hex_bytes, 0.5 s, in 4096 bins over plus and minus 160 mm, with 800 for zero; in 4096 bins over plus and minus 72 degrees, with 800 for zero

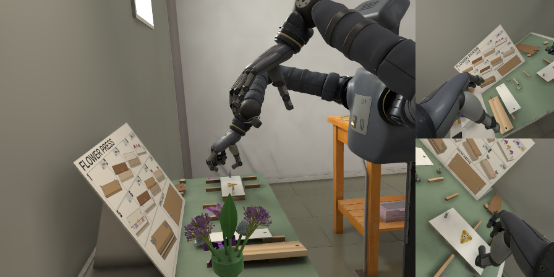R 30 355 1088, -1 100 0, -97 -1 -24, 29, tips 16 16 107, 16 78 107, 6 44 74, -10 40 66, -22 39 59. L 114 102 749, 0 100 0, 100 0 -3, 96, tips 15 12 123, 21 -106 124, 4 -106 125, -13 -107 122, -28 -104 102. Base. Camera 423, -2 21 98, 100 8 0

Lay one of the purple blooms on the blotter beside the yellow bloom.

3B492E86C80B808702B18800800800800800800800800800800800800800800800800800800800800800000800800800800800800800800800800800800800800800800800800
